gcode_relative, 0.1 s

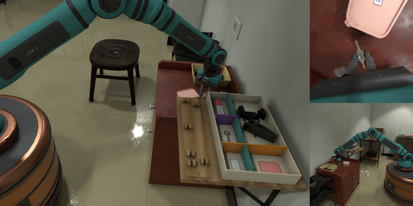R 972 376 467, 0 0 -100, -85 52 0, 24. Base. Camera 691 -646 1209, 3 78 -63, 100 3 8

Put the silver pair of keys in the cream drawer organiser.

G91 G1 X0.3 Y-0.3 Z13.2 A0.0 B0.0 C0.0 S0.0
